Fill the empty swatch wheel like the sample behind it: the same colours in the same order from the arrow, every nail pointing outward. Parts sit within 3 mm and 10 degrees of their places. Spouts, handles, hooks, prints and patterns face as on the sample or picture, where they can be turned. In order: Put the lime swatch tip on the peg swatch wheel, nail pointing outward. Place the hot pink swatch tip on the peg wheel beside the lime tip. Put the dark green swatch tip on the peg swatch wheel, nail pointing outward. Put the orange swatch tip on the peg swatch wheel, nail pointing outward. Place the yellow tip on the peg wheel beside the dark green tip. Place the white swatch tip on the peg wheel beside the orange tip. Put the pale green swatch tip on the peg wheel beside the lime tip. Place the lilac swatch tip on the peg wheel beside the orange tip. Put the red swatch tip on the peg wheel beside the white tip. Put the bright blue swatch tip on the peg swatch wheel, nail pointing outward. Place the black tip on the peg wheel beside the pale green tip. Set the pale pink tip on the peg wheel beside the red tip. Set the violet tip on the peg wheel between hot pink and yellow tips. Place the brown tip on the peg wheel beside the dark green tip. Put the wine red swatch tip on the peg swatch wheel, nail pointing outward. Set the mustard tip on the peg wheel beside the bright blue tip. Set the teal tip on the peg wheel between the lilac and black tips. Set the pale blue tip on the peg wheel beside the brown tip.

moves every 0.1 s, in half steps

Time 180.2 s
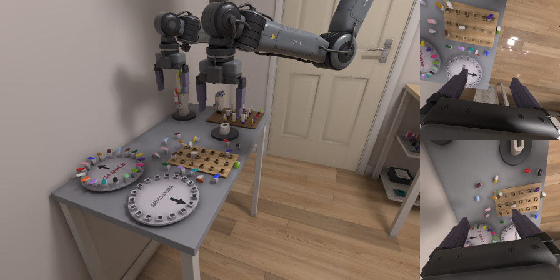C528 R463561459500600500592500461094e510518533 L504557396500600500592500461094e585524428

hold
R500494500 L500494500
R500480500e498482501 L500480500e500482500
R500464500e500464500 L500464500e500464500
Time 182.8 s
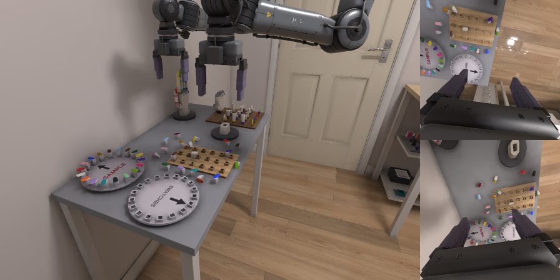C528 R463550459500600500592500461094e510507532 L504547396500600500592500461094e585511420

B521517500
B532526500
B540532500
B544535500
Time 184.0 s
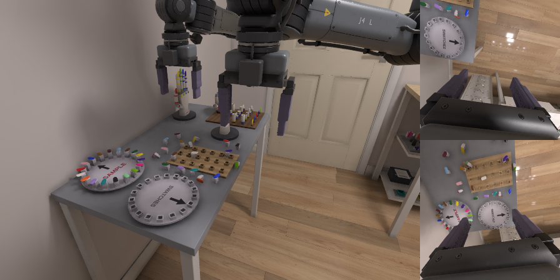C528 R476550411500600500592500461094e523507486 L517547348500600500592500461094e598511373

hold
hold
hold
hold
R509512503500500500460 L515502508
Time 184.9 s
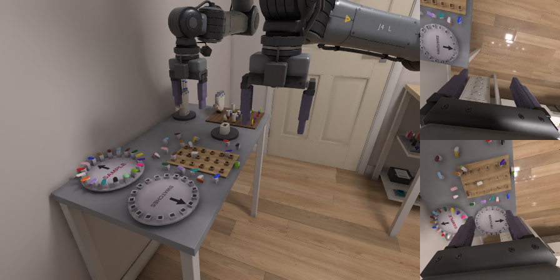C528 R484561414500600500591500459061e530503490 L531549354500600500592500461094e613515374

R574594519500502500460 L618520551
R576596519500502500473 L620522550
R574594519500504500500 L618522551
R575594521e546480497 L613520549e620478517
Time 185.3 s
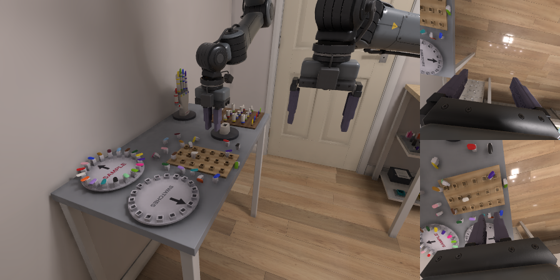C528 R500583418500600501590500457020e543498490 L557554366500600500592500461094e642515379

R574594519498502501500e519486506 L601518544
R569588517498504501500e498496507 L573512530
R563578517e492502503 L544508519
R542556511500502500500e497504497 L517504507
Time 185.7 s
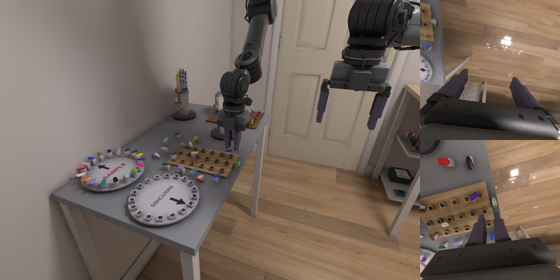C528 R516602422500600500589500455020e544497491 L574556373500600500592500461094e660510382

R525534506 L505502503
R513516502
hold
hold
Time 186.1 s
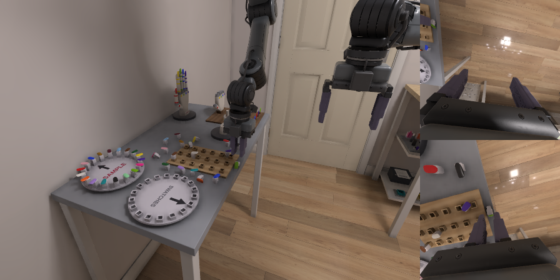C528 R520607423500600500589500455020e545498490 L575557373500600500592500461094e660510382

hold
hold
R499518498500490500500
R497536499500482500500
R497540497500486500500
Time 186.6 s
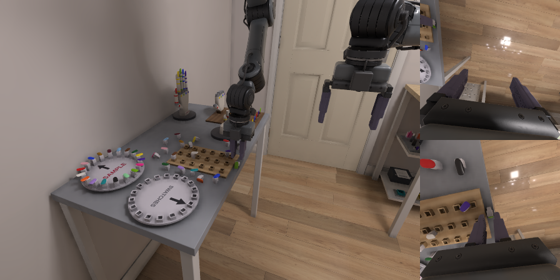C528 R520611423500600500592500461020e542499489 L575557373500600500592500461094e660510382

R500534500500492500500
R502522499
R501512502
hold
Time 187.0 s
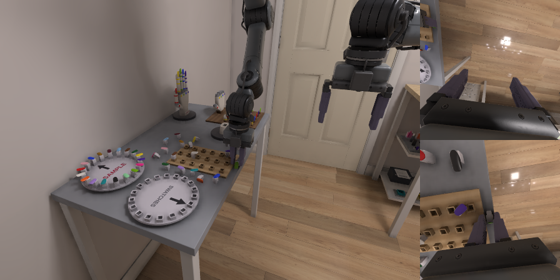C528 R520617423500600500593500464020e541502487 L575557373500600500592500461094e660510382

hold
R499500498500500500480
hold
R500500500
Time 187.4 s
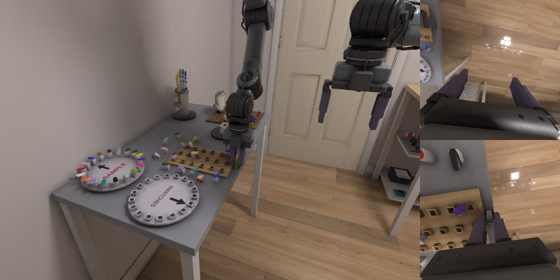C528 R520617423500600500593500464020e541502486 L575557373500600500592500461094e660510382

hold
hold
hold
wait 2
R500478500
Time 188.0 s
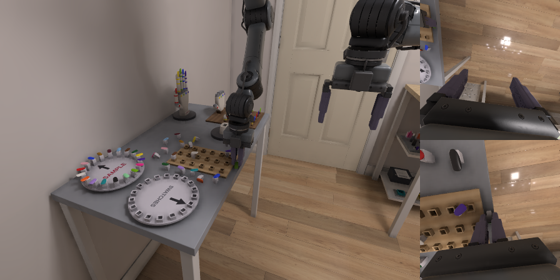C528 R520617423500600500593500464013e541502487 L575557373500600500592500461094e660510382

R498456501
R490446501500502500500
R477444501500506500500
R448454503500512500500
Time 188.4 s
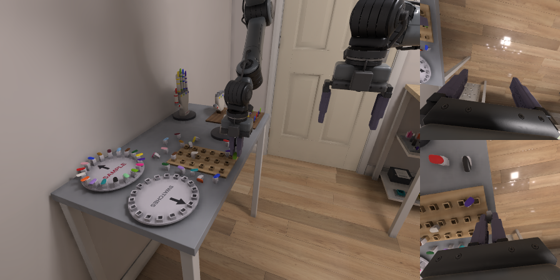C528 R517605423500600500593500462013e542498492 L575557373500600500592500461094e660510382

R417472503500518500500
R389488503500524500500e507518470
R375498504500528500500e489532460
R369502506500528500500e475542449
